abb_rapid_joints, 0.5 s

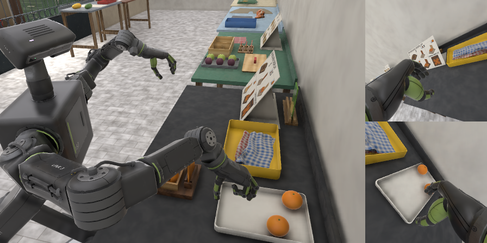R joints 109 44 -111 97 -109 63 -123, 572 -212 120, -3 -8 -100, 100 3 -3, 77, tips 15 1 124, 24 92 125, 7 93 126, -10 40 66, -21 39 59. L joints 113 89 -74 134 73 -85 52, 391 358 285, 31 6 -95, -94 -16 -31, 42, tips 15 -18 125, 21 -75 125, 4 -75 125, -12 -75 121, -28 -78 109. Torso joints 327. Base. Camera 407 -777 711, 4 86 -51, 100 -6 -2
T_ROB_R: MoveAbsJ [109.4,43.8,-110.8,97.2,-108.9,62.8,-123.2], vmax, fine, tool0;
T_ROB_R: g_MoveTo 76.6;
T_ROB_R: Set_thumb [15.1,1.0,124.5];
T_ROB_R: Set_index [24.0,92.5,125.5];
T_ROB_R: Set_middle [6.8,92.7,125.7];
T_ROB_R: Set_ring [-9.7,40.4,65.9];
T_ROB_R: Set_little [-21.4,39.1,59.4];
T_ROB_L: MoveAbsJ [112.7,89.2,-73.6,134.3,72.8,-85.2,52.3], vmax, fine, tool0;
T_ROB_L: g_MoveTo 41.7;
T_ROB_L: Set_thumb [15.1,-18.5,124.7];
T_ROB_L: Set_index [21.3,-75.1,125.4];
T_ROB_L: Set_middle [4.3,-75.2,125.3];
T_ROB_L: Set_ring [-12.5,-75.3,121.3];
T_ROB_L: Set_little [-27.7,-77.8,109.0];
Set_torso [327.1];
Set_base [0.0,0.0,0.0];

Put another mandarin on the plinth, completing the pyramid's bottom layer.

T_ROB_R: MoveAbsJ [101.5,33.9,-107.8,64.6,-99.7,52.5,-148.1], vmax, fine, tool0;
T_ROB_R: Set_thumb [15.2,1.0,124.5];
T_ROB_R: Set_index [24.0,92.7,125.5];
T_ROB_R: Set_middle [6.7,92.8,125.7];
T_ROB_R: Set_little [-21.6,39.0,59.1];
T_ROB_L: MoveAbsJ [112.8,89.2,-73.4,134.2,73.1,-85.4,52.2], vmax, fine, tool0;
T_ROB_L: g_MoveTo 41.6;
T_ROB_L: Set_thumb [15.2,-17.9,124.4];
T_ROB_L: Set_index [21.3,-74.9,125.2];
T_ROB_L: Set_ring [-12.4,-75.3,121.2];
T_ROB_L: Set_little [-27.6,-77.9,108.8];
Set_torso [325.6];
Set_base [0.1,-0.1,0.0];
